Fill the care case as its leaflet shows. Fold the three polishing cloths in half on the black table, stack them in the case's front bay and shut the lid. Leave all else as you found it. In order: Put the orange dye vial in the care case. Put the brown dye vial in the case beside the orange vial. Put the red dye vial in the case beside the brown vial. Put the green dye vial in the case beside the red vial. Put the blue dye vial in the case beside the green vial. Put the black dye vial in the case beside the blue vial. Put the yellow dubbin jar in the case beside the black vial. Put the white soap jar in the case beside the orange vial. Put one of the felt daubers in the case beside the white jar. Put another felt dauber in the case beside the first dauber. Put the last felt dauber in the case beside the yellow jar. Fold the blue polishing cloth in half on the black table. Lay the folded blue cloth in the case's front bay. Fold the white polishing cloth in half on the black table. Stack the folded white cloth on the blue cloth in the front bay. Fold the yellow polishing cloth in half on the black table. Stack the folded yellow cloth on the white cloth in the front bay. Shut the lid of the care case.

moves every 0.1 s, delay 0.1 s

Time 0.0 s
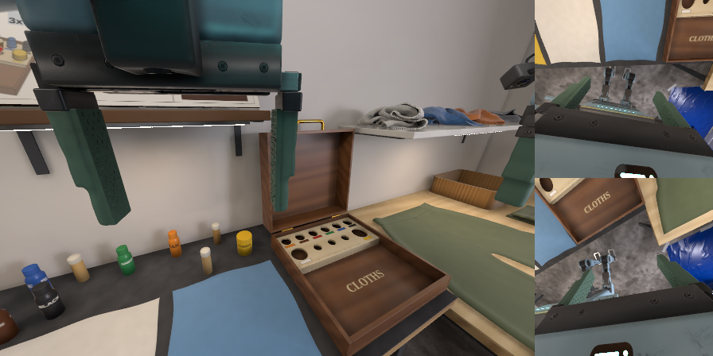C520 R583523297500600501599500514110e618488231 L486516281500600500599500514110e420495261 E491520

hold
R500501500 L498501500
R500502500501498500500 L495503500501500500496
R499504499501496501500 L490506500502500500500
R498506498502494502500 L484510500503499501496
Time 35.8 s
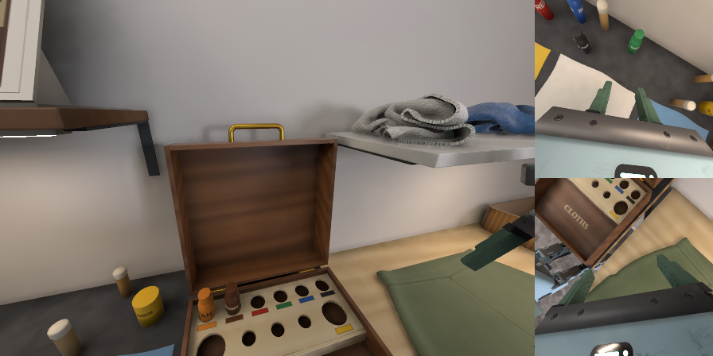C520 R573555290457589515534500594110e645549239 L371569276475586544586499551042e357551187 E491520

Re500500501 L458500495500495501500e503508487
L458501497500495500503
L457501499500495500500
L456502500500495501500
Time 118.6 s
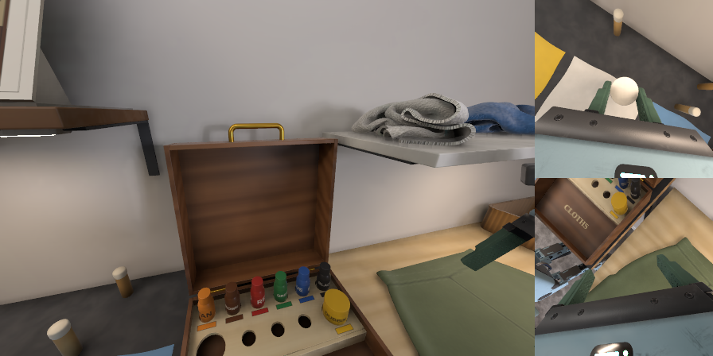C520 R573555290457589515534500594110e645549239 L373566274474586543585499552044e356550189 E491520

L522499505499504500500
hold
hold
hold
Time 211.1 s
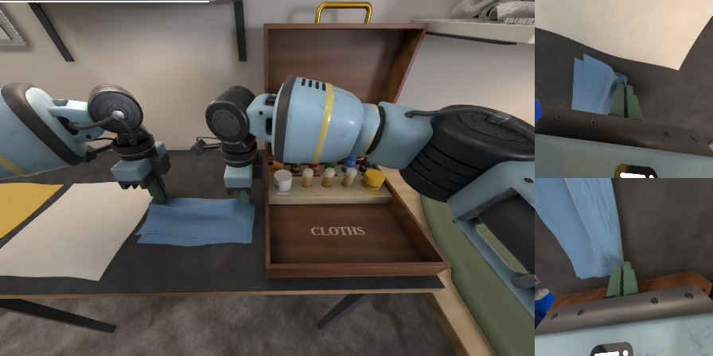C543 R487583321500600500500500600002e559532296 L435583322501600490499510600003e379535275 E500543

Le500500500
hold
hold
hold
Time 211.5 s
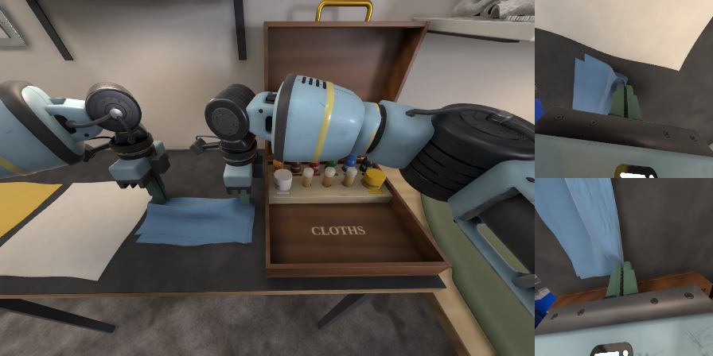C543 R487583321500600500500500600002e559532296 L435582322501600490499510600003e379535275 E500543

hold
R500498499 L500498499501500500500
R500495498 L500496498
R500490495 L500491495502500501500
R500487493 L500487492502500501500
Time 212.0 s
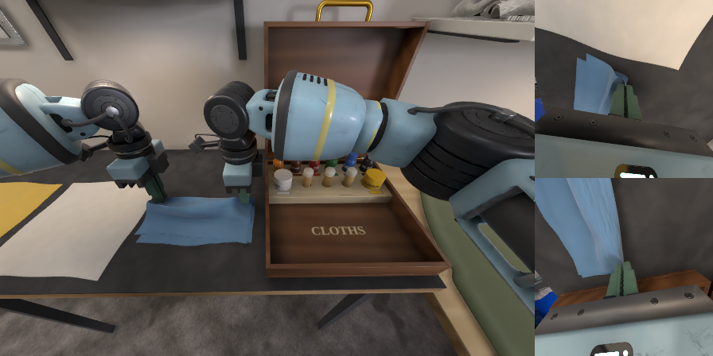C543 R487581320500600501500499600002e560531296 L435580320501600492499508600003e378534274 E500543

R501483491500500499500 L500484490503500500500
R501481489 L500482488503500500500
R500480487 L500481487503500500500
R500481486 L500481486
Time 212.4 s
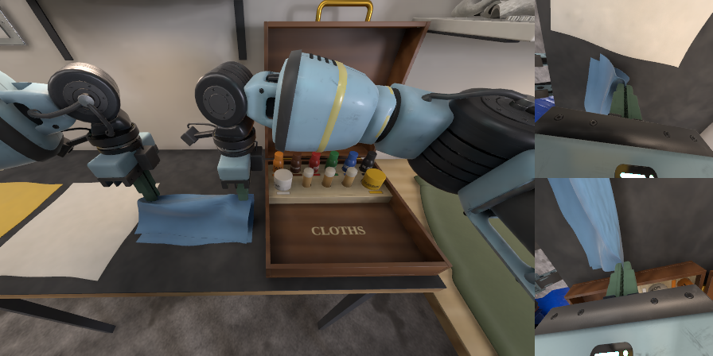C543 R487573316501600501500499600002e560527295 L435573315501600497499503600003e375531271 E500543

R500482486 L500481485502500501500
R500482485e501486497 L500482485502500501500
R500482484 L500482485502500500500
R500482485 L500482485502500500500
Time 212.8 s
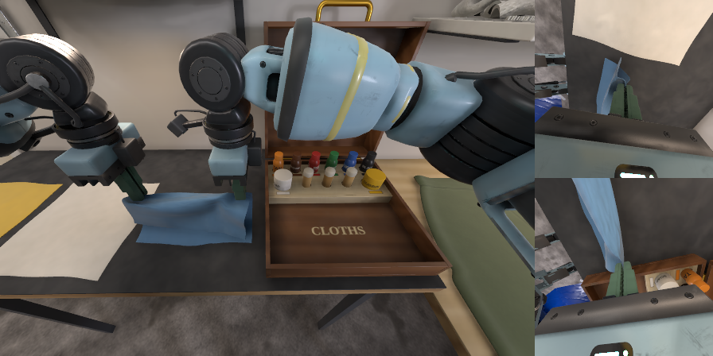C543 R487565309501600501500499600002e561521294 L435565309500600500499500600003e373528268 E500543

R501482486 L500482486
R501481486 L500482486e497489493
R500482486 L500481485
R500481485 L500481485
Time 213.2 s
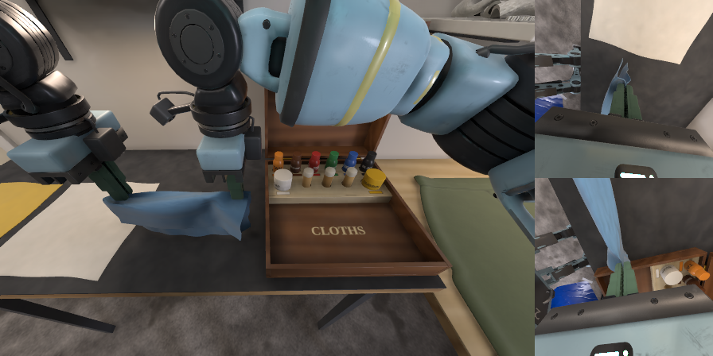C543 R487557303501600501500499600002e561517293 L435556302500600502499498600003e371524265 E500543

R500481485 L500481486
R500482486 L500481486
R500484488 L500484488
R500487490 L500487490
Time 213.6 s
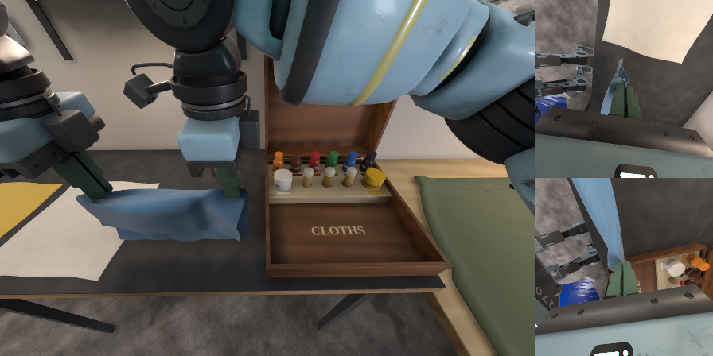C543 R487550297501600501500499600002e561514292 L435549297500600501499499600003e371521263 E500543

R500491493 L500491493
R500495496 L500494496
R500498498
L500499500
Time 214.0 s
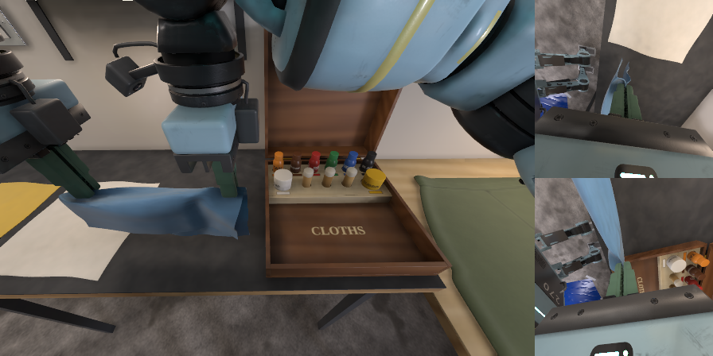C543 R486546294501600501500499600002e560511291 L435546294500600501499499600003e371520263 E500543

hold
hold
hold
hold
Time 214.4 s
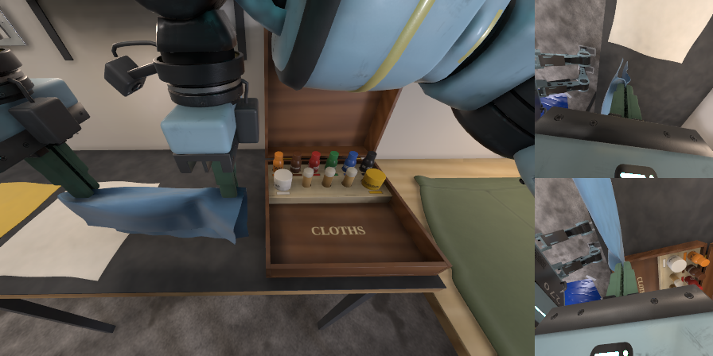C543 R486546294501600500500500600002e560511291 L435546294500600501499499600003e371519263 E500543

hold
hold
hold
hold
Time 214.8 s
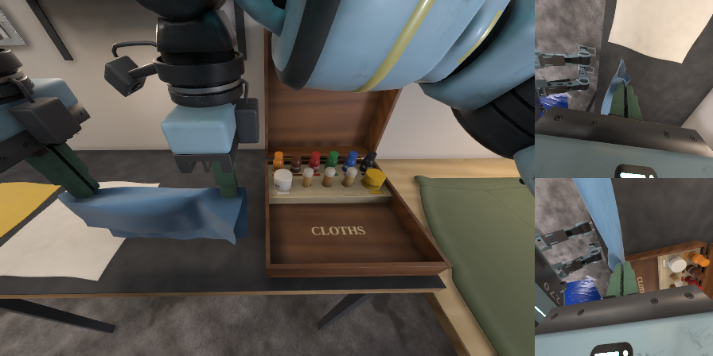C543 R486546294501600500500500600002e560511291 L435546294500600501499499600003e371519263 E500543

hold
hold
hold
hold
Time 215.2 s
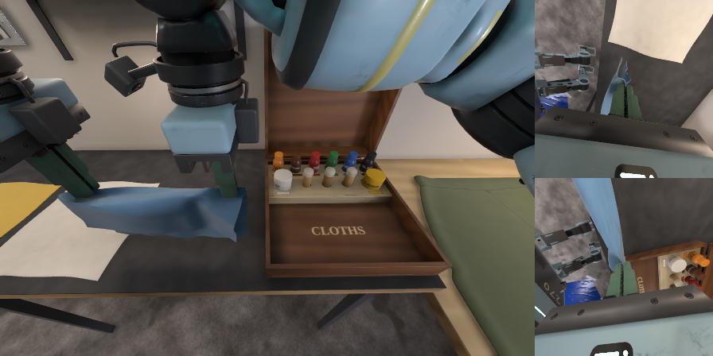C543 R486546294501600500500500600002e560511291 L435546294500600501499499600003e371520263 E500543

hold
hold
hold
hold
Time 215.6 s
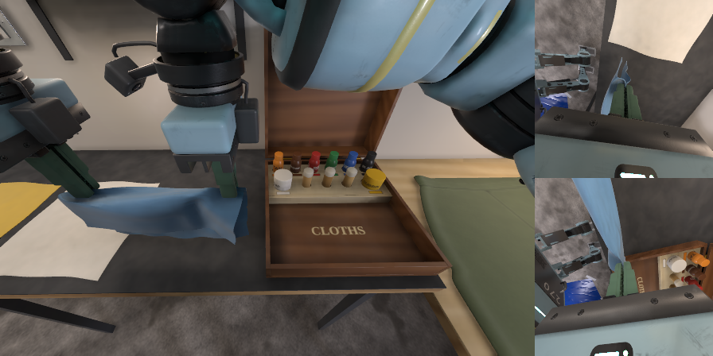C543 R486546294501600500500500600002e560511291 L435546294500600501499499600003e371520263 E500543

hold
hold
hold
hold
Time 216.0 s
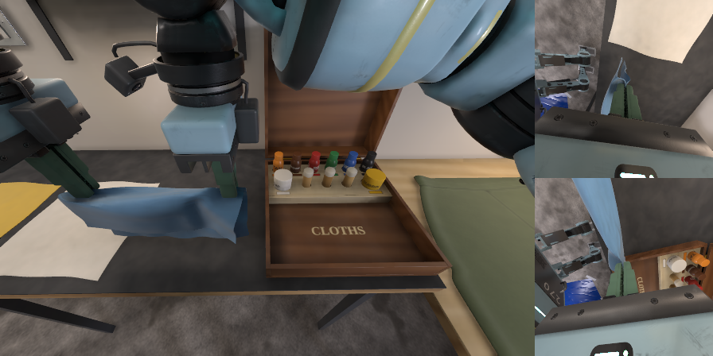C543 R486546294501600500500500600002e560511291 L435546294500600501499499600003e371520263 E500543

hold
hold
hold
R503500500 L503500499
R508500499e508497499 L507500498
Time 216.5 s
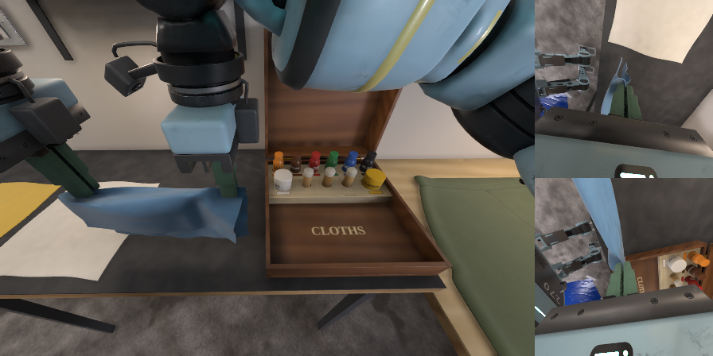C543 R487546294501600501500499600002e561511291 L436546294500600501499499600003e372519263 E500543

R515499498500501500500 L514500498
R520499497 L520500497
R526500496 L526500495e515490513
R531500495 L530500494e517488514
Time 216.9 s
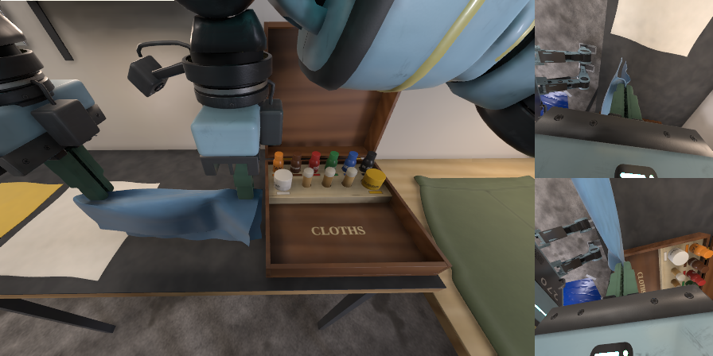C543 R495546293501600501501499600002e569511290 L444546292500600501499499600003e376517267 E500543

R533500494e534492492 L532500494e519489515
R532500494e534489489 L532500494499499499500
R532499493e531495490 L531500493
R531500494 L531500493
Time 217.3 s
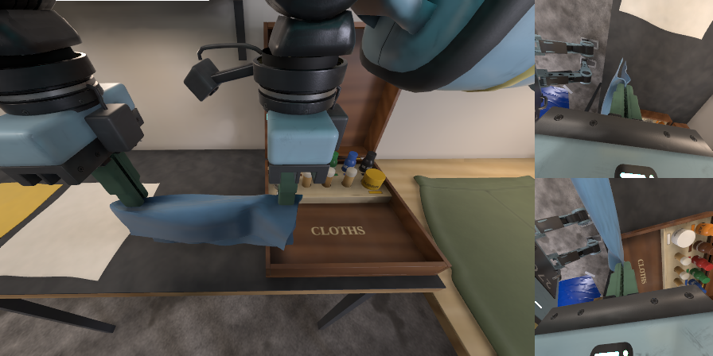C543 R509546290501600501501499600002e584509287 L458546290500600501498499600003e386512274 E500543

R532500494 L531501493
R532500493 L531500493
R532500492 L531500493
R532500492 L531500492
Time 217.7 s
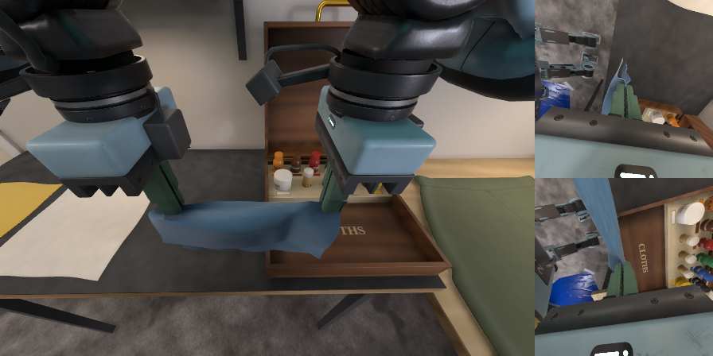C543 R523546287500600501501499600002e597511282 L472546286500600500498500600003e397508280 E500543

R532500492 L532500491e528488509
R533500491 L533500491e530488508
R535500490 L534501490e532490508
R536501490 L535502490e534491507
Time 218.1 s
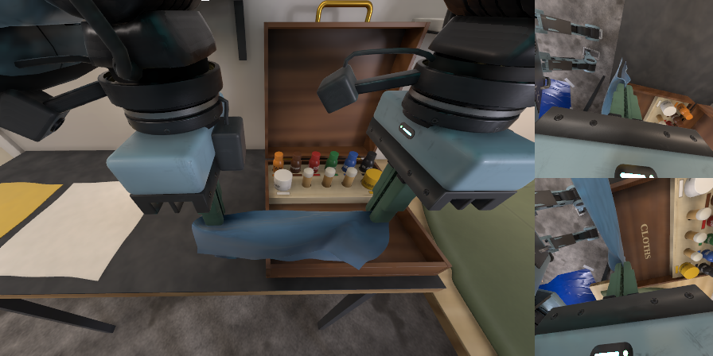C543 R538546283500600501501499600002e611515275 L487546282501600501498499600003e410503284 E500543

R536501490 L535502490
R535502490e530508474 L535502490
R533503490 L532502490
R530503491 L529503491
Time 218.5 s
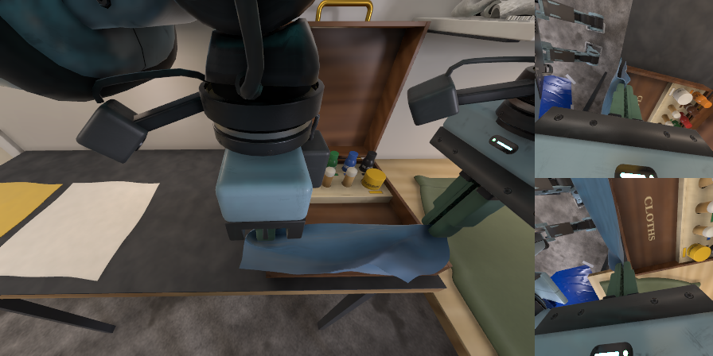C543 R551547278500600501501499600002e621518267 L500547278500600500498500600003e422501286 E500543

R525504493 L524504493
R520506495 L519506495
R514512497 L513512497
R509518499 L509518499
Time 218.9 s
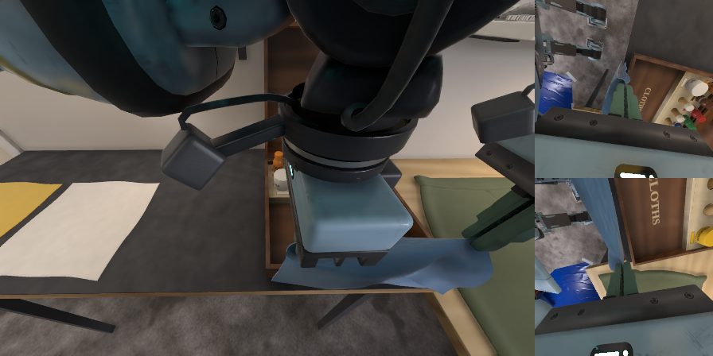C543 R562550275500600501501499600002e631524256 L511550275501600501498499600003e435501287 E500543

R505516501 L504516501
R503510501 L502511501
R501505500 L500505500
hold
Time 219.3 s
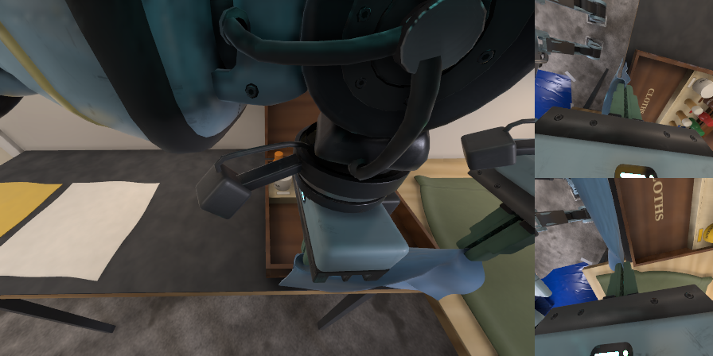C543 R564555275501600501501499600002e633527254 L512555275501600500498500600003e436503288 E500543

hold
hold
hold
hold
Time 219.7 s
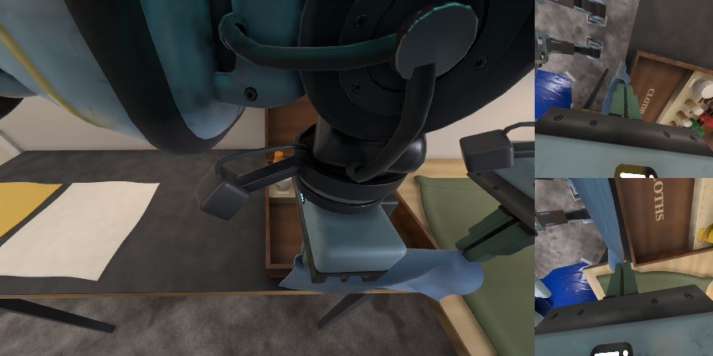C543 R564555275501600501501499600002e633527255 L512555275501600501498500600003e436503288 E500543

hold
hold
hold
hold
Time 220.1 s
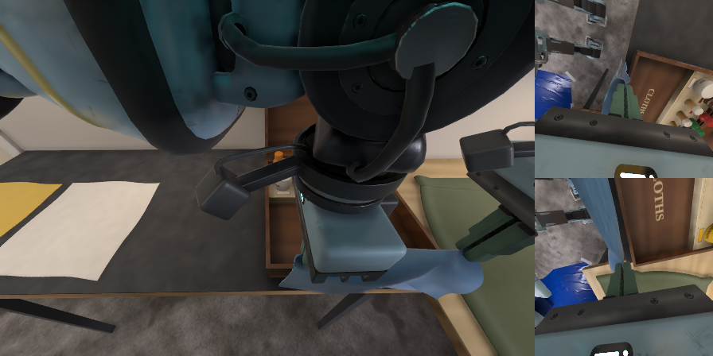C543 R564555275501600501501499600002e633527255 L512555275501600501498500600003e436503288 E500543

hold
hold
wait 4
R501501502 L500502502
R501502504 L500503504
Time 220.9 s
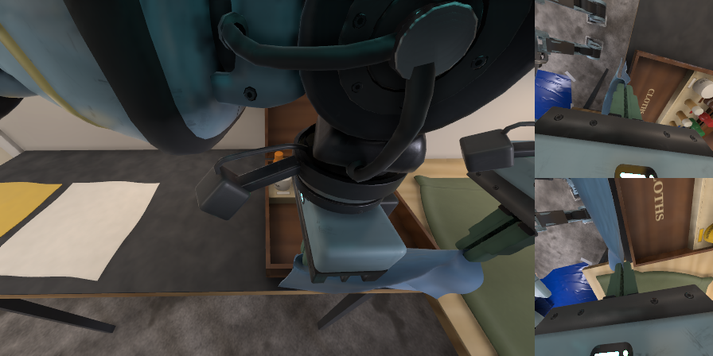C543 R564555275501600501501499600002e633527255 L512555275501600501498499600003e436503288 E500543

R500505508 L500505508
R500507512 L500507512500500501500e499501501
R500509516 L499509516e500504502
R500510518 L500510518e499508504
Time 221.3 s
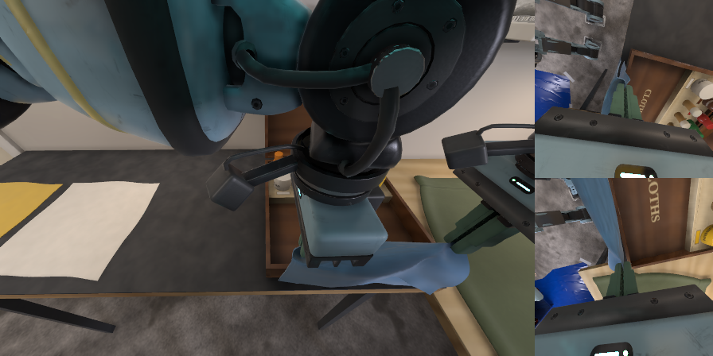C543 R564558281501600500501500600002e632529256 L512558280500600500498500600003e436505289 E500543

R500511519 L500511519e499508504
R500510520501499500500 L500510520500501500500e499508504
R500510519 L499510520
R500509519 L499510520
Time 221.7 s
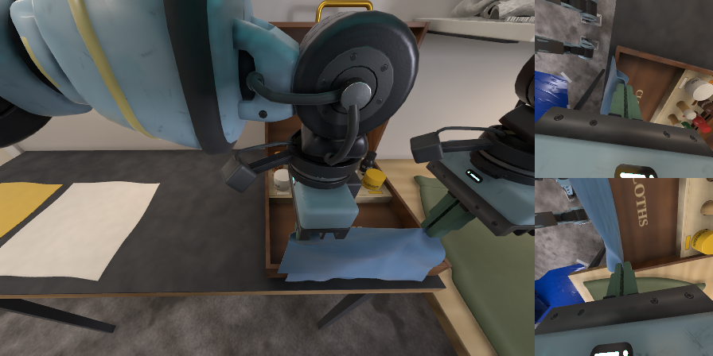C543 R564563289501600501500499600002e631531259 L512563289500600500499500600003e435509291 E500543

R500510519 L500510519
R500511519 L500511519
R500511519e497502505 L500511519
R500511518 L500511518
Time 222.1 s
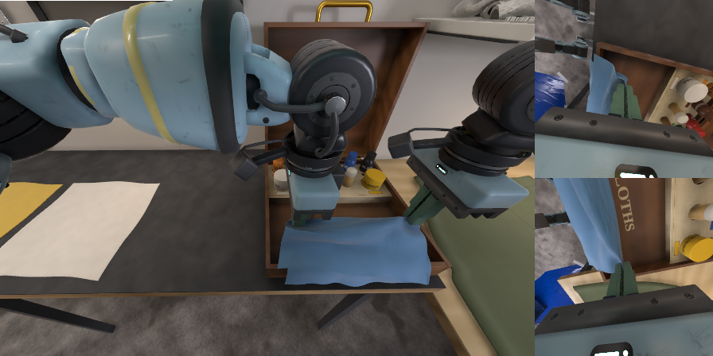C543 R564568298501600501500499600002e629533262 L512568298500600500499500600003e436513293 E500543

R500512517 L500513517
R500513518 L500513517
R500513518 L500513518501500500500
R501514517 L499514518
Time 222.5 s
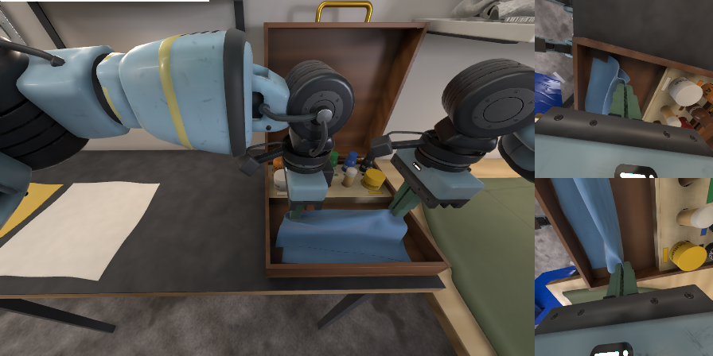C543 R564573306501600501500499600002e627535265 L513573305500600500499500600003e436517294 E500543

R500515515 L499515515
R500515513 L500516513
R500515510 L500515510
R500514507 L500513507
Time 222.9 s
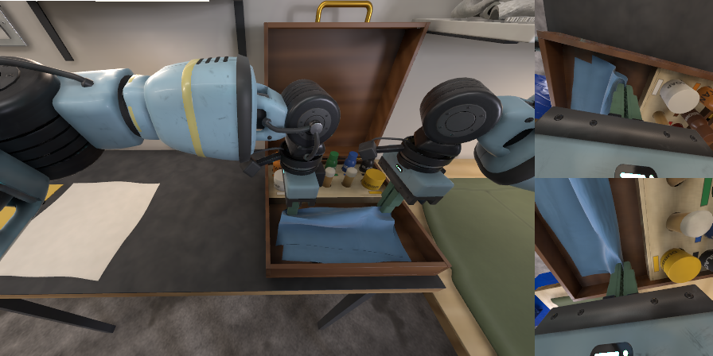C543 R564580311501600501500499600002e625539267 L513580311500600500499500600003e437522295 E500543

R500510504 L500510504
R500506502 L500506502
L499503501
hold
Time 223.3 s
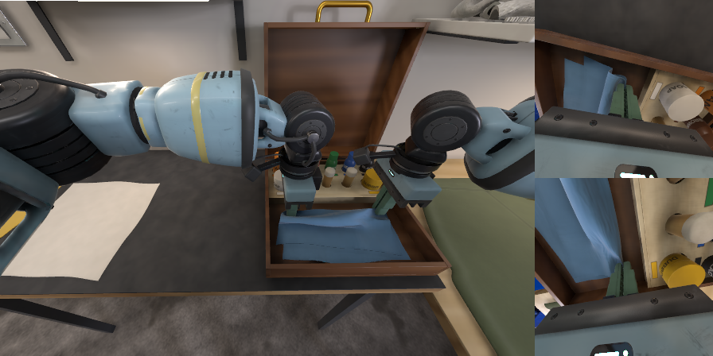C543 R564583313501600501500499600002e625540268 L512583312500600500499500600003e438523296 E500543

hold
R501500500 L500500500
hold
R500498499 L500498499
R500495498 L500495498
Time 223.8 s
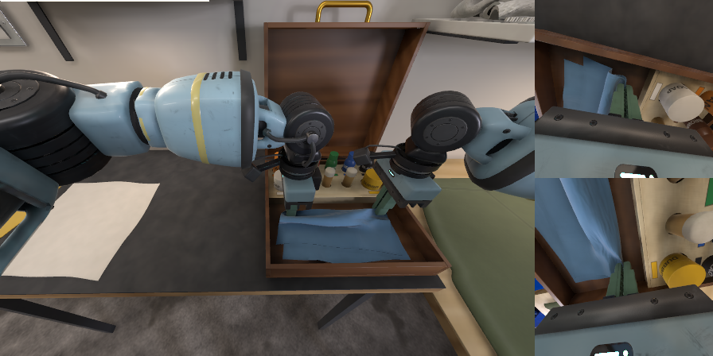C543 R564583312501600501500499600002e625540267 L513583312500600500499500600003e438523296 E500543

R501490495 L500490495
R501485493 L500485493
R501482490499500500500e503489496 L500481490
R500480487 L499479488
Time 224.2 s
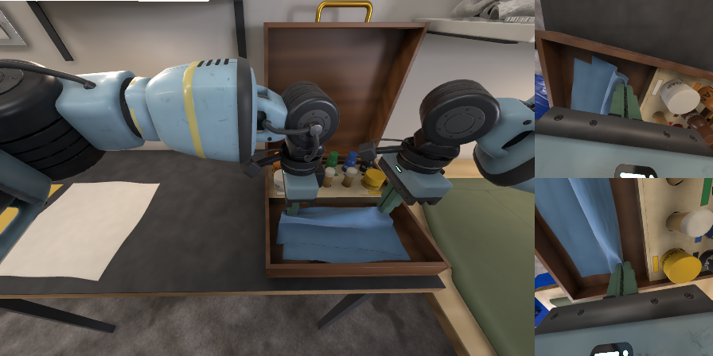C543 R564577309501600501500499600002e626537266 L513577309500600501499499600003e437520295 E500543

R500479486 L499479486e498484495
R501479485 L500479485
R501481483 L500481483
R500482482 L500482482
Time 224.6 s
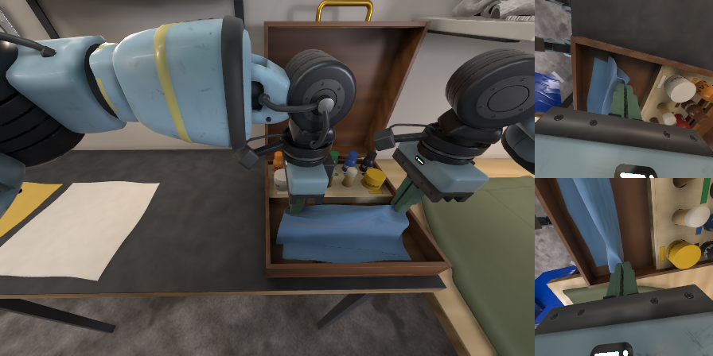C543 R564568303500600501500499600002e627533264 L512568303500600501499499600003e436513293 E500543

R500484481 L500484480
R501486480 L500486480
R501490481 L500489481
R500493484 L500493483
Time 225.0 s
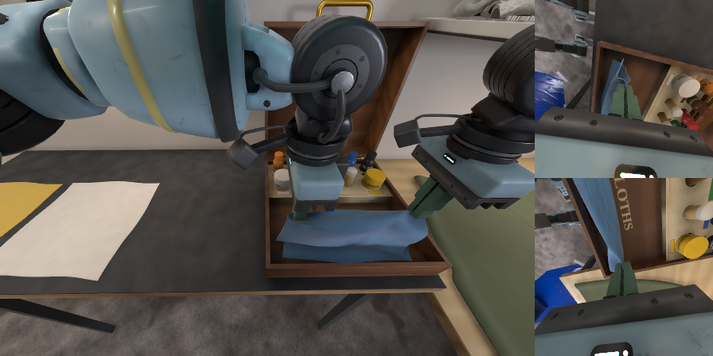C543 R564562294500600501500499600002e629531261 L512561294500600501499499600003e436509291 E500543

R500496489 L499496488
R500497493 L499497493
L500499497
hold
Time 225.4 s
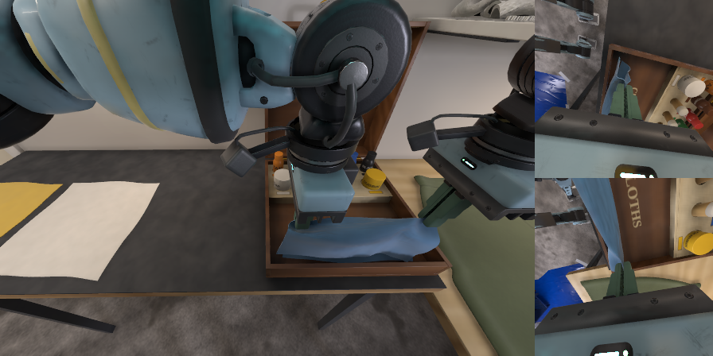C543 R564560290501600500500500600002e630530260 L512560290500600501499499600003e435508291 E500543

hold
hold
hold
hold
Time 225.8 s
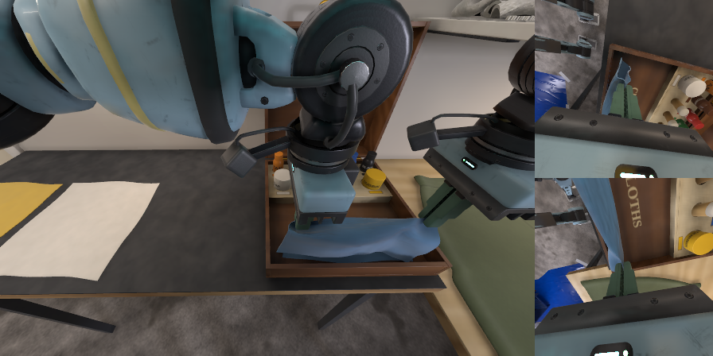C543 R564560291501600500500500600002e630530260 L512560290500600501499499600003e435508291 E500543

hold
R500501499 L500500498
R500503498 L500501496
R500506498501501500500 L500503494500499500500
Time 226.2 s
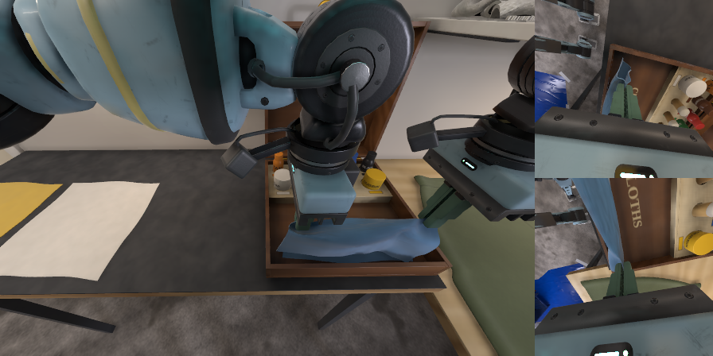C543 R564561290501600500500500600002e630530260 L512560289500600501499499600003e436508291 E500543

R500509500 L499506493
R500508504 L499509496
R501506508 L500511502
R501504512 L500509509
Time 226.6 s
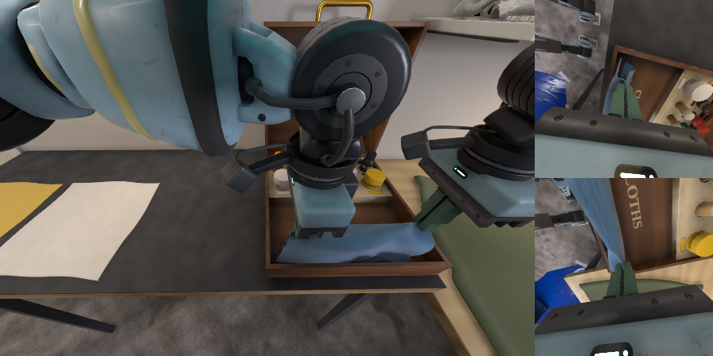C543 R564564292500600501501499600002e630532260 L512564288500600501498499600003e436509291 E500543

R500503515e496498505 L500505514
R500504515 L499503517
R500505514 L499503518
R500507513 L499504517
